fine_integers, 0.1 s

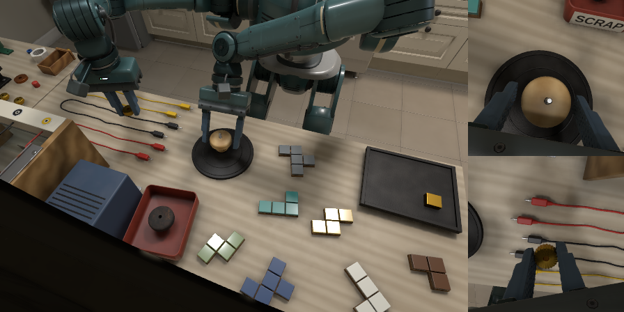R 480 -295 131, 1 1 -100, 36 -93 0, 25. L 443 -86 55, 54 3 -84, 7 -100 1, 68. Base. Camera 794 107 555, -52 -24 -82, -35 94 -5
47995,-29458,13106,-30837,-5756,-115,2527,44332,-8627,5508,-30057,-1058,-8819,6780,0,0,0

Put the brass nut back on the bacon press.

47987,-29479,13096,-30837,-5755,-115,0,43507,-8675,6707,-30052,-1051,-8841,6781,-17,-2,0
